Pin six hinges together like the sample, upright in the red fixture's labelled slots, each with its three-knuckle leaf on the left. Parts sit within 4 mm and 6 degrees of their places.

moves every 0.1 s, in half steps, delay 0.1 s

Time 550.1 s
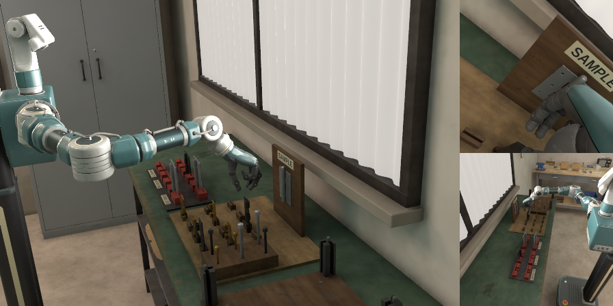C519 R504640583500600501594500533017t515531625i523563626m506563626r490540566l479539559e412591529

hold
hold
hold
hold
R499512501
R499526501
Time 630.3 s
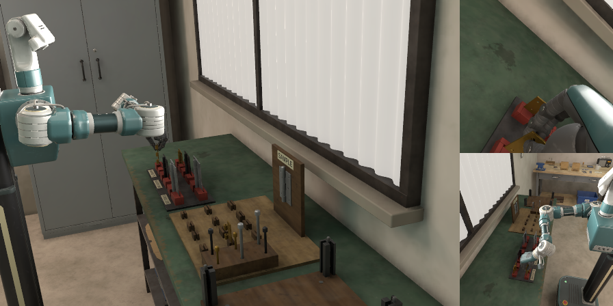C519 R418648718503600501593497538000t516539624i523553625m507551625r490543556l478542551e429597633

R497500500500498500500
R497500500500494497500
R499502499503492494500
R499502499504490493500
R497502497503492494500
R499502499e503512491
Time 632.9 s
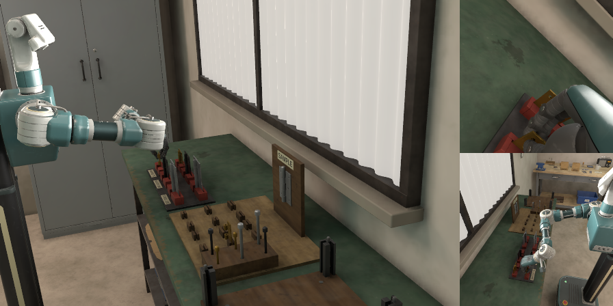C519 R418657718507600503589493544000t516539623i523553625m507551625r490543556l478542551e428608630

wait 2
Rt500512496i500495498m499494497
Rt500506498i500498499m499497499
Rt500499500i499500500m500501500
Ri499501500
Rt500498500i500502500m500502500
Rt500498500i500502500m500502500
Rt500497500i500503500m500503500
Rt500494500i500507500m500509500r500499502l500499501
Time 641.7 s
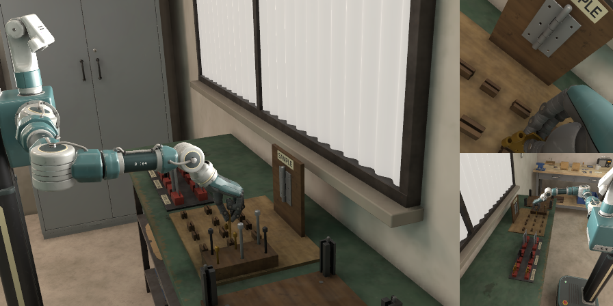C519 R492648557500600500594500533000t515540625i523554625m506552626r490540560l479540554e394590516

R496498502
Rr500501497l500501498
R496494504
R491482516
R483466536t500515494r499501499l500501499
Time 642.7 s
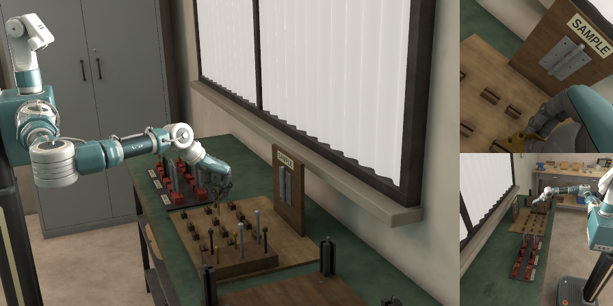C519 R482639577500600500594500533000t515541625i523554625m506552626r490542556l478542551e394589516

R450470601
R450470601500498500500
R451470602500498500500
R451470602500498500500
R451470602500498500500
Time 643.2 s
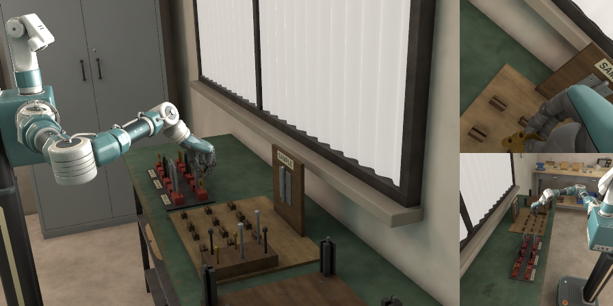C519 R470632602501600500594500534000t515541625i523554625m506552626r490542556l478542551e403590522

R450470601500498500500e560492550
R450470601500496500500
R451470599
R454474594500498500500
R460478581
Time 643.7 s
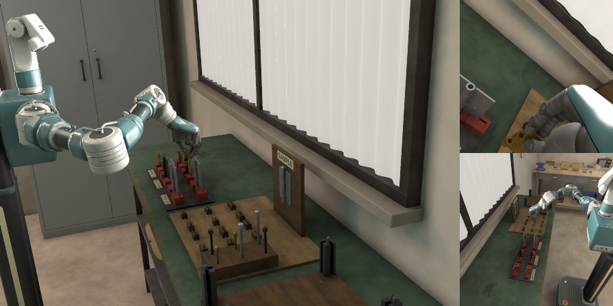C519 R458624628501600500593500536000t515541625i523554625m506552626r490542556l478542551e419589536

R464484571499498499500
R463492575
R458496586500496500500t499515494r500501500e544492579
R453498598e544492593
R448498602501498499500e541494606
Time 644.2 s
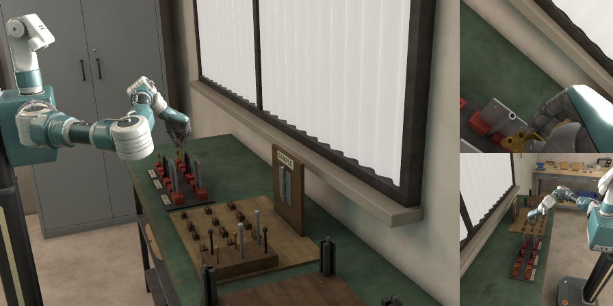C519 R449622648501600499592499538000t515541624i523554625m506552626r490543556l478542551e432587555

R447502604500498497500e534496613
R450504604e525498617
R450510604500498500500e517502617
R448516602500498500500e508504614
R448520602e501504610
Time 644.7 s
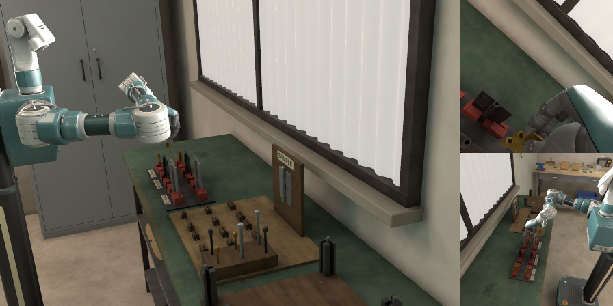C519 R436623675502600499592499539000t514540624i523554625m506552626r490543556l478542551e440586585

R450522601501498499500e493506611
R453522598501498499500
R454526591
R463534572
R473544549
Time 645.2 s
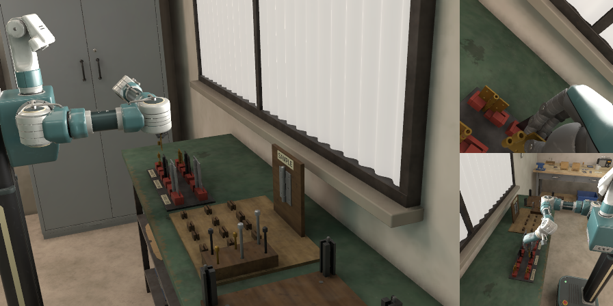C519 R424630700502600499591499541000t514540624i523554625m506552626r490543556l478542551e437588613

R488560524501498499500
R495568509e496532504
R499560499
R499542499
R499526499
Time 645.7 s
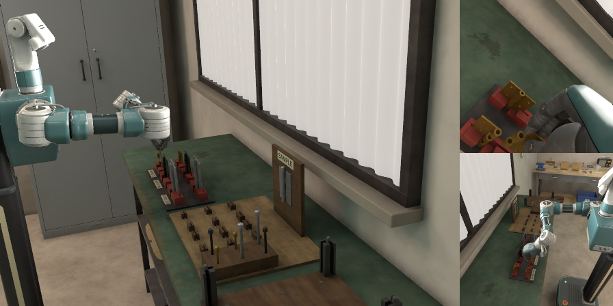C519 R422644704502600499591498541000t514540624i523554625m506552626r490543556l478542551e435595620

R497514500
R497508500
R497506500t498515495
hold
hold
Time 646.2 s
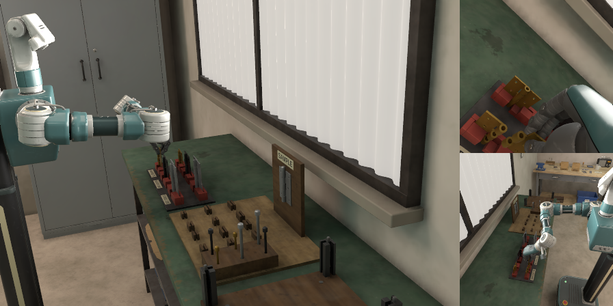C519 R422648704502600500591498541000t514540625i523554625m506552626r490543556l478542551e435598619

R499500501i500495498
hold
hold
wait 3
R497500497
hold
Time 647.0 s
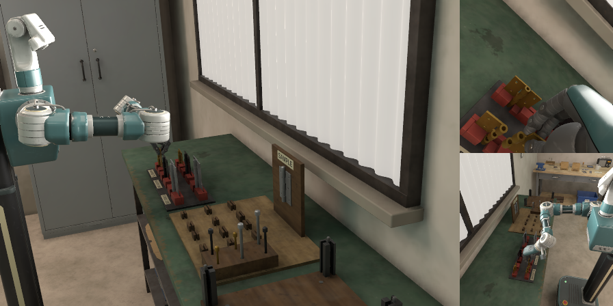C519 R422648705502600500591498541000t514540625i524554625m506552626r490543556l478542551e435598619

hold
hold
hold
R497500506500504500500
R496500510501506499500
R495502512503506497500
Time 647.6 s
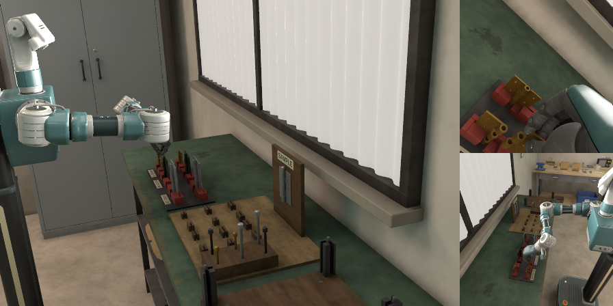C519 R422648705503600500592498539000t514540625i524554625m506552626r490543556l478542551e434598620

hold
R497504503
R501506501t500515494
R501510501
R501510501
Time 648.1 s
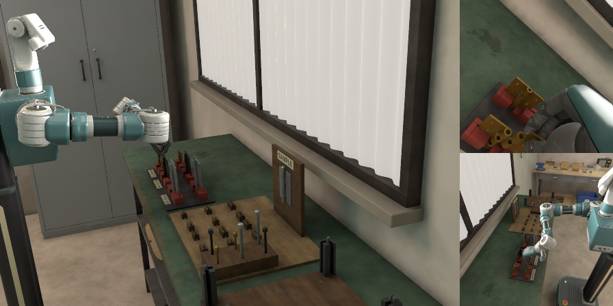C519 R422650706504600501593496538000t514541625i524554625m506553626r490543556l478542551e434600621

R499510501
R497510500
R497512500
R499512499
R499512499
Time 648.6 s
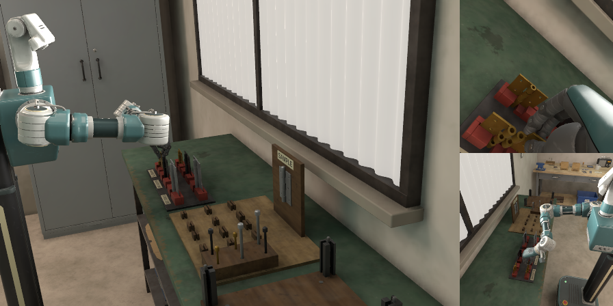C519 R422653706503600501593497538000t514540625i524554625m506552626r490543556l478542551e433601621

R497510500
R497510500
R497510500e500500500
R497512500e500500500
R497512500
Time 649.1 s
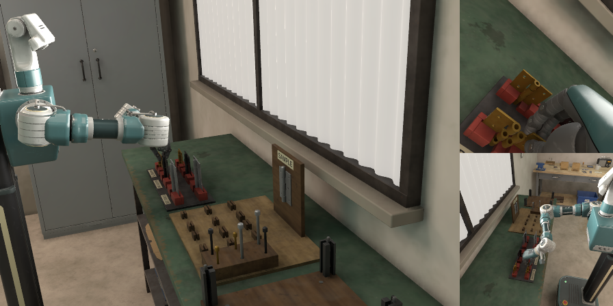C519 R422656706504600501593496538000t514541625i524554625m506553626r490543556l478542551e433602621

R497512500
R497508500
R497498500
hold
hold
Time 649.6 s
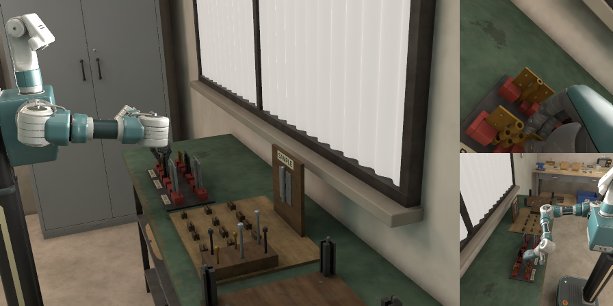C519 R422657706504600501593497538000t514541624i524554625m506553626r490543556l478542551e433603621

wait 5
R499498501
R497498503
R496498507
R495498512
R495500512501500501500
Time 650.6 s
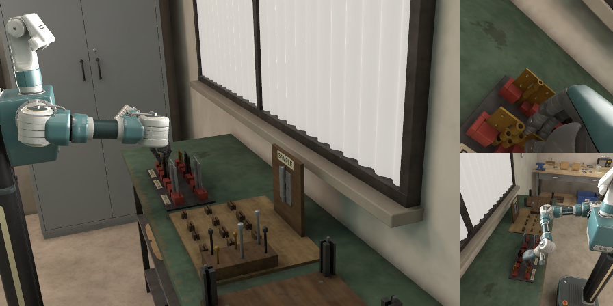C519 R422657707504600501593496538000t514541624i524554625m506553626r490543556l478542551e433603622

R495500512t501515495i498494498m499491495
R493500510
hold
hold
hold
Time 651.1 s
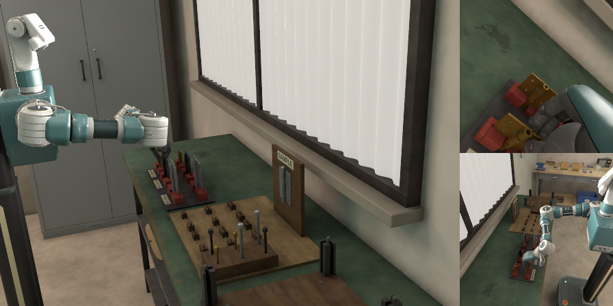C519 R421657709503600501593497538000t514541625i523554625m506553626r490543556l478542551e432603624

R499500501501500501500
R497498503504500501500
R497498503504500501500
hold
hold
R499500501t500511496i499495498m500493497
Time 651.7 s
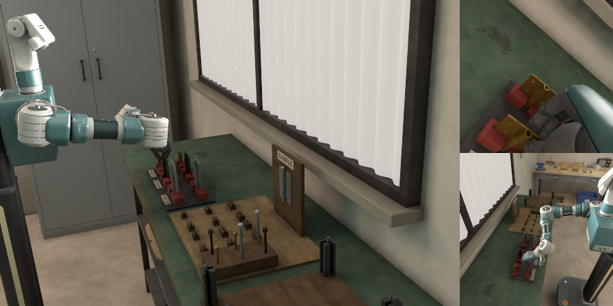C519 R421657710502600503593497538000t514540625i523554625m506552626r490543556l478542551e432604623

Rt500504499i500498500m500498499
Rt500499500i500501500m500501500
R497500500t500499500i500502500
Rt500498500i500502500m500502500
Rt500498500i500503500m500502500
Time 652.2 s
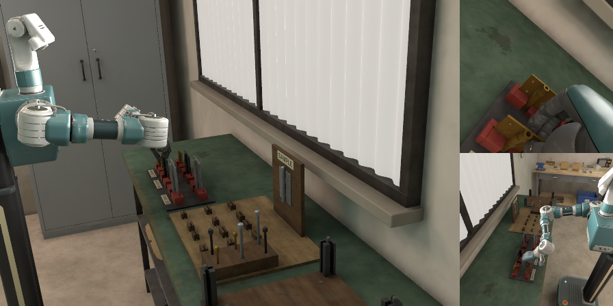C519 R421657710502600503593497538001t514538625i524555625m506554626r490543556l478542551e432604623

Rt500494500i500506500m500507500r500499501l500499501
Rt501490499i500511500m500511499r500500503l500500503
Ri500508500r500498506l500499504
Ri500504500r500499503l501498506
Rt500498500r500497504
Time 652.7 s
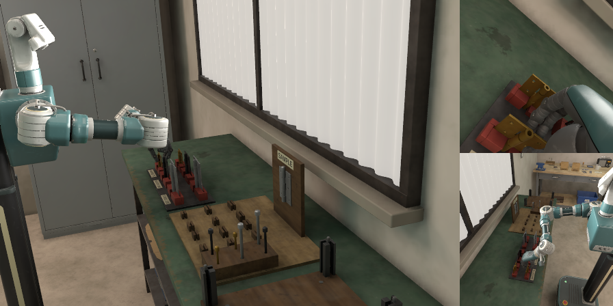C519 R421657710502600503593497538021t515529624i524566625m506565625r490542560l478541555e432604623

Rr500498504l500499502
Rl500500502
hold
R497498500r500501502
R497484500l501499501
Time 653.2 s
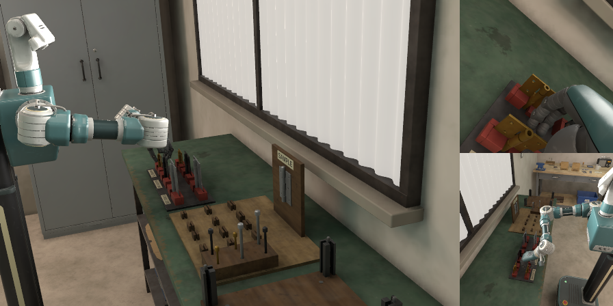C519 R421657710502600503593497538023t515528624i524565625m506566625r490539565l478540559e432604623

R497468500
R499454501
R497454500
R497460500e504472501
R497472500e504480498
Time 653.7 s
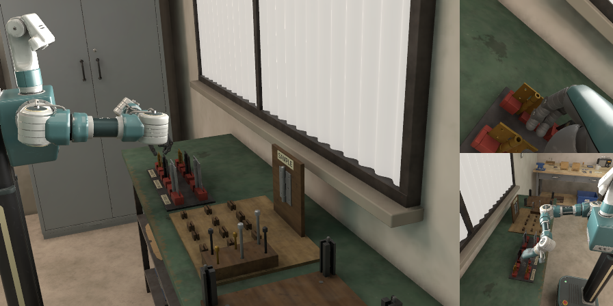C519 R421648710502600504593497538023t515528624i524565625m506566625r490540566l479539560e433599623

hold
R497494500
hold
hold
hold
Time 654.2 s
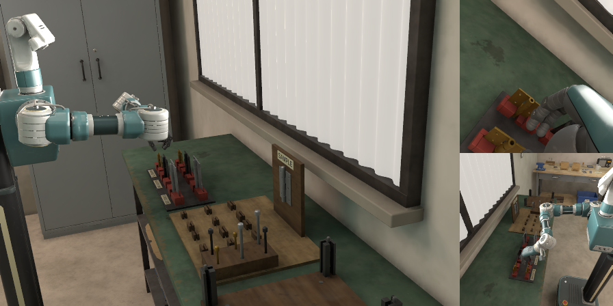C519 R421645710502600503593497538023t515528624i524565625m506566625r490540566l479539560e433598624

Rt500496501i500506502m500496498
Rt500484502i498519503m499484486
Rt500470501i496529501m499479469
Rt501468499i493532497m500481460
Rt500474497i494523496m501492467
R500500500t500486497i495512497m501499480
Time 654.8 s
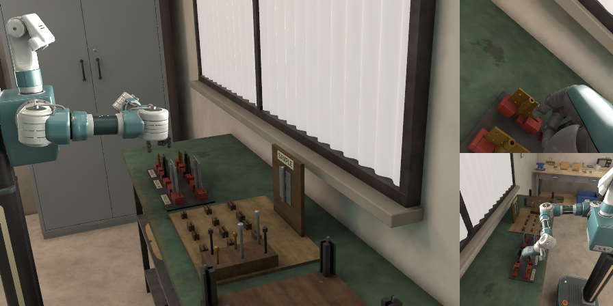C519 R421645710502600503593497538058t515497626i519598626m505543589r490540566l479539560e433598624

hold
Rm500501496
R499498499t501502501i500498501
R502484489t500507501i500492501
R509470473t500511501i500489501
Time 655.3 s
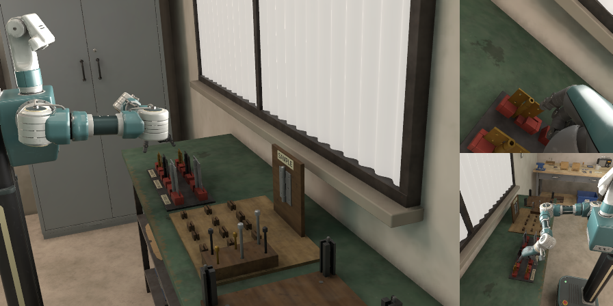C519 R421645710502600503593497538071t515488623i515605624m506544575r490540566l479539560e433598623

R522468444t500513501i500488501
R532474418i500493499e527484416
R540478401i500492499e526486396
R542480397t500503498i500490499e520486387
R542480397499502501500t500508499i500488500
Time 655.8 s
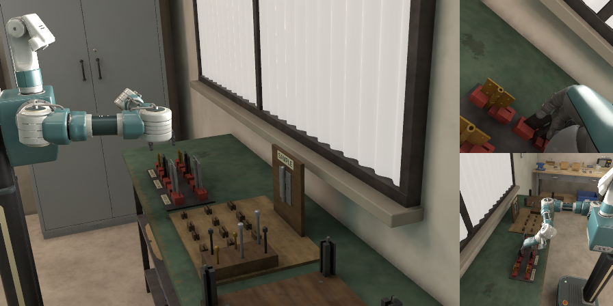C519 R428639694502600504592496538048t515503625i515589625m506544575r490540566l479539560e438594607

R540480398t500510499i500487500
R542482399t500511500i500488500
R542484399t500511500i500489500e486486380
R542488397t500510500i500495500
R542492397497502500500t500509500i500496500
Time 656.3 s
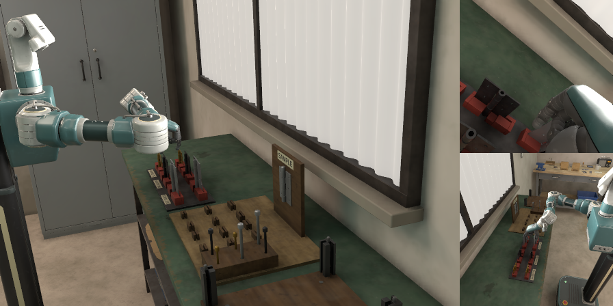C519 R439634668502600504593497537026t515516624i515571625m506543574r490540566l479539560e438592577

R542498397t500499500
R543496398499502501500t500503500i500492499m500500499r500500499l500500499
R542496397i500498500m501500500r499500500l500501500e439490392
R542494397499502501500t500505500
R542494397t500501500m500500501
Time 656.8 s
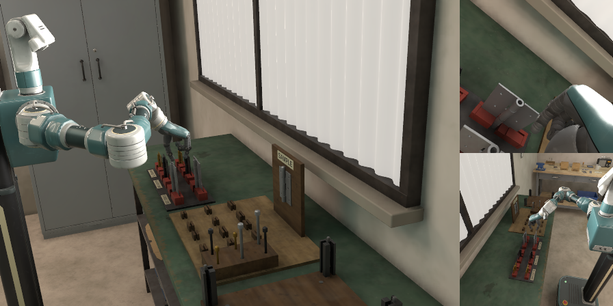C519 R450633640501600503593498536016t515523624i515564625m506543574r490540566l479539559e427590547

R542496397t500505499i500495499m500500499r500500499l500500499
R544496397t500502500i500501500m499500500r501500500l500499500
R543496398497502500500t500503499i500498499
R542496397t500500501i500503501
R542494397
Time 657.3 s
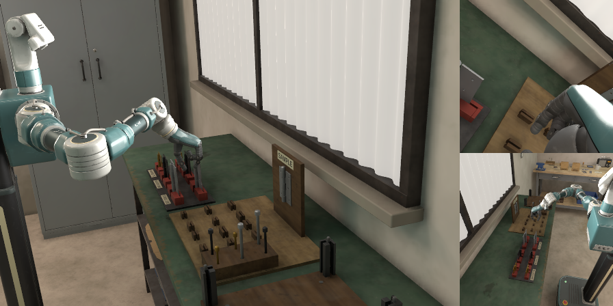C519 R462632613501600502594499535011t515527624i516564625m506543574r490540566l478539560e409589526

R543494395500502500500
R542496397499502501500i499501500
R543496398
R543494398
R542494397500502500500
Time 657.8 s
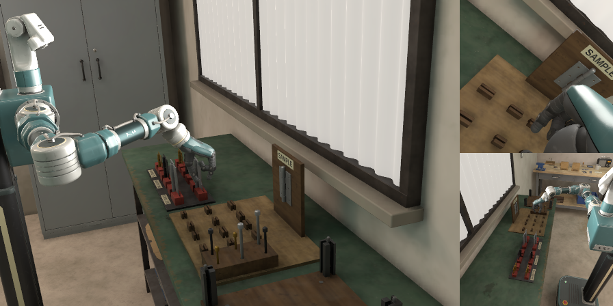C519 R475631584500600501594500534013t515527625i515566626m506543574r491540566l479539560e393587516

R542494397
R542494397499502499500
R542496397
R542496397
R542494397
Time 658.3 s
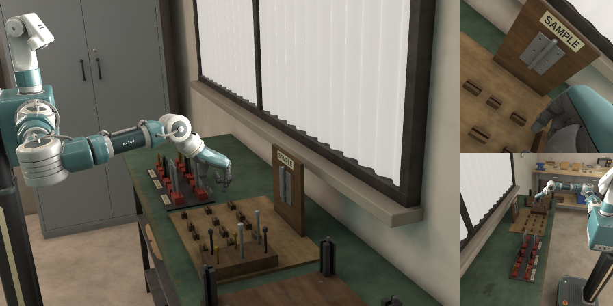C519 R486630556500600501594500533013t515527625i515566626m506543574r491540566l479539560e389586514

R542494397
R540496401499500501500
R536502411
R530508427
R518518451
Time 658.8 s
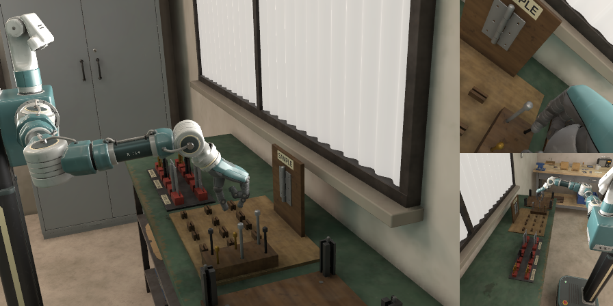C519 R496629533499600501594501533013t515527625i515566626m506543574r491540566l479539560e393587516

R509522476
R501516493
hold
hold
R496498502
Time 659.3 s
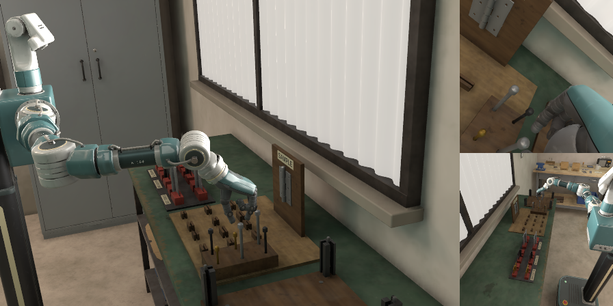C519 R500634526499600500594500533013t515527625i515566626m506543574r491540566l479539560e395588517

hold
hold
hold
R497496503
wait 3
R497510503
R497522503
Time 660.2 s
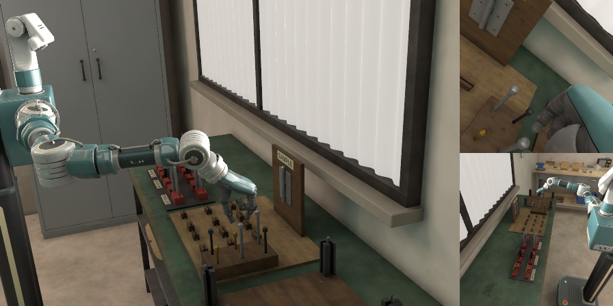C519 R500634526500600500594500533013t515527625i515566626m506543574r491540566l479539560e395588517

R496526502
R496520502
R496510502
hold
hold
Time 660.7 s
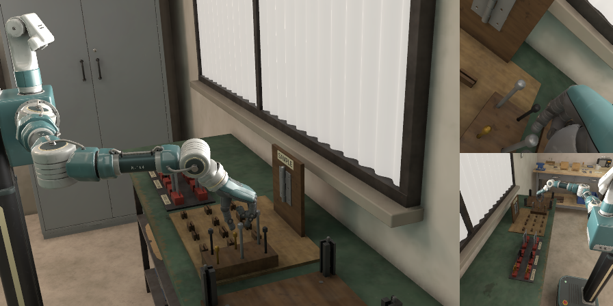C519 R499639526500600500594500533013t515527625i515566626m506543574r491540566l479539560e395589517

Rt500504500i500497500
Rt500507500i501494500
hold
Rt500506500i501494500
Rt500506500i500494500
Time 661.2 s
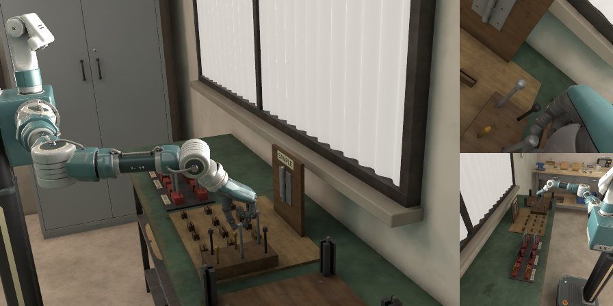C519 R499639526499600500594500533004t515533625i516561626m506543574r491540566l479539560e395589517

Rt500504499i500496499
Rt501508497i501492497m500500498r499500498l500501498
Rt501513495i502488495m501500497r500500497l501500497
Rt501514495i502487495l501501497
Rt501515495i502487495m500500497r500500497l501501497
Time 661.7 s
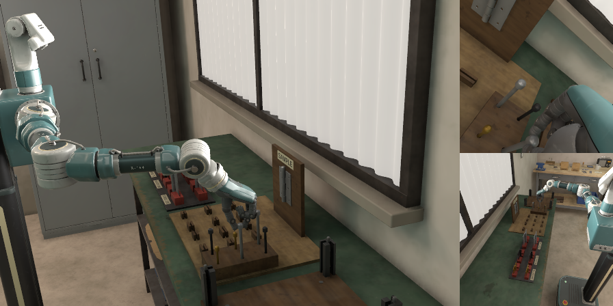C519 R499639526499600500594500533002t515534625i516559625m506544572r490540564l479539558e395589517

Ri502486495m500500497r500500497
Rm500500497l500500498
Rt502515495m500500497r500500497l500500498
R499496501m500500497l500500498
R499482501m500500497r500501497l500501498
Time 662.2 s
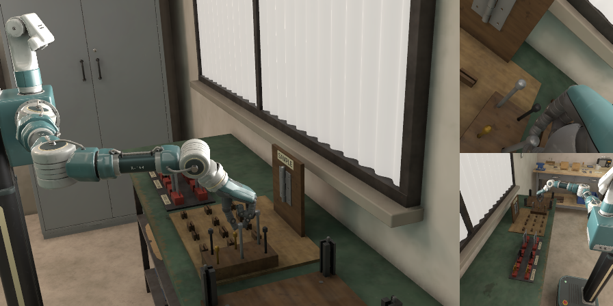C519 R499639526499600500594500533002t515535624i516559625m507544568r490540559l479540554e395589517

R497466503m500500497l500501498
R496454502
R496452502m500500497r499501498l500501498
R497458503
R497470503
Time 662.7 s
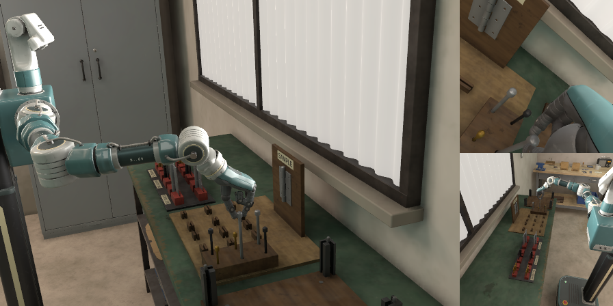C519 R499630526500600500594500533002t515535624i516559625m507544564r490541557l478542551e395588517

R497484503m500501499r500502499
R497492500
hold
hold
R497472503
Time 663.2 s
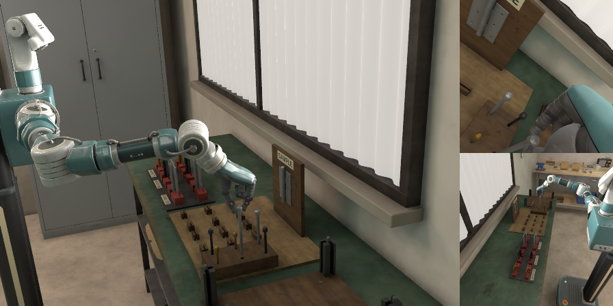C519 R499627526500600500594500533002t515535624i516559625m507545562r490543555l478542551e396588517

R497448506
R494436519
R487446537
R477458566499500499500
R469470592
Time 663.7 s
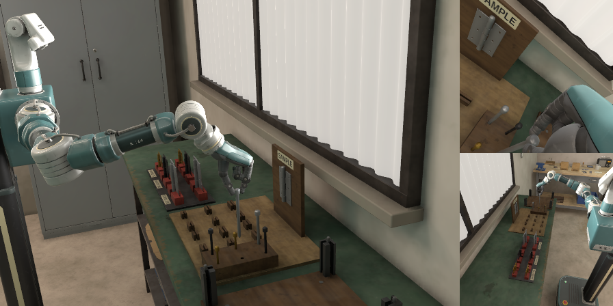C519 R498616531500600500594500533002t515535624i516559625m507545562r490543555l478542551e397586518

R464480609
R464486612
R463488613
R465488614
R465486614
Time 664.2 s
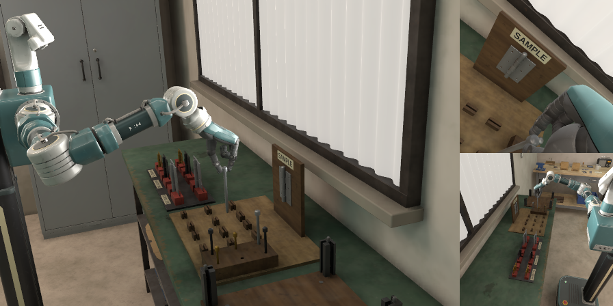C519 R489611561500600499594500533002t515535624i516559625m507545562r490543555l478542551e396586517

R465486614
R465486614
R464488612
R464486612
R463486613
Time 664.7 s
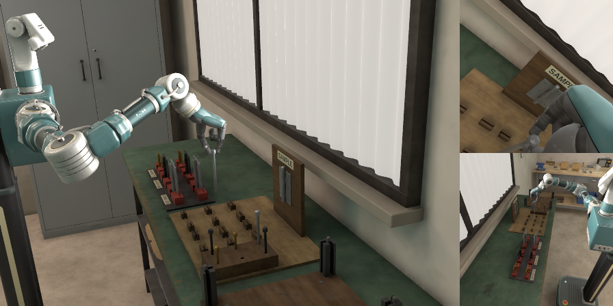C519 R481609587500600499594500533002t515535624i516559625m507545562r490543555l478542551e403587522

R465486614
R465488614
R463488613
R463488613501500499500
R464488612
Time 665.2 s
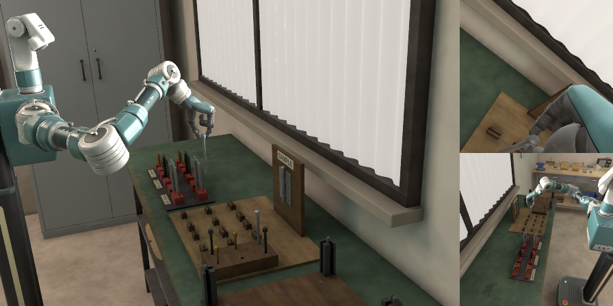C519 R472606616500600500594500533002t515535624i516559625m507545562r490543555l478542551e418588535

R463488613
R463486613
R464486612
R468492602
R471498587
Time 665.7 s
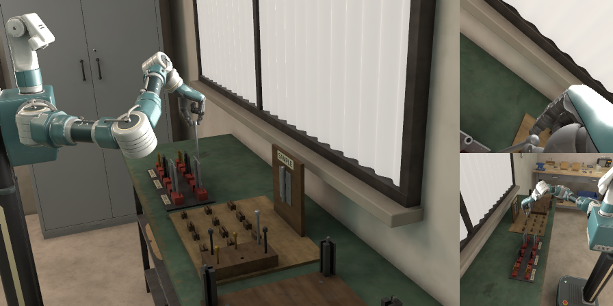C519 R464603645500600500594500533002t515535624i516559625m507545562r490543555l478542551e433586557

R478508562e510450539
R486514539
R493514513
R496514504
R499508501
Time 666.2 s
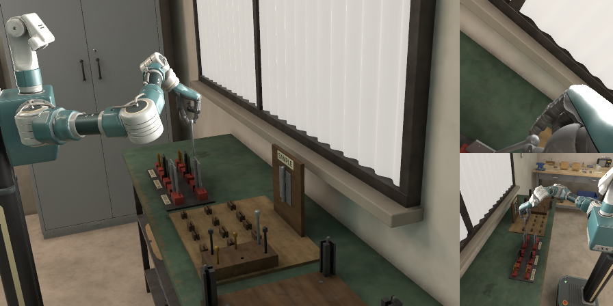C519 R460606656500600500594500533002t515535624i516559625m507545562r490543555l478542551e436580568

R499504501
R496502502
hold
R497500500
hold
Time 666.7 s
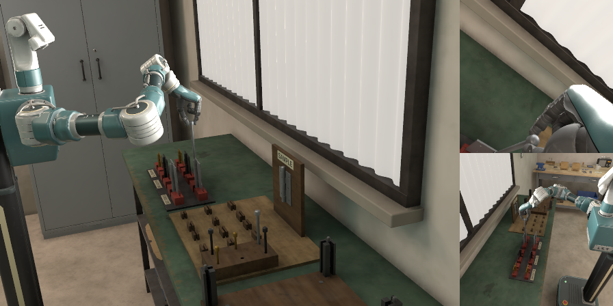C519 R460607656500600500594500533002t515535624i516559625m507545562r490543555l478542551e436581568

hold
hold
R497498500499500499500
R497500500
R497502500
R500504500
